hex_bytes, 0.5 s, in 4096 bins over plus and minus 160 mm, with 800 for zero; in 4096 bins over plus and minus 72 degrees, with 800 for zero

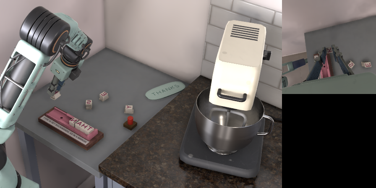R -282 957 1260, -38 88 28, 56 -2 83, 25. Base. Camera 1903, 2 61 79, 100 -3 0

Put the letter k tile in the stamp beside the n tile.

5A25D77807EB80283FE40800800800
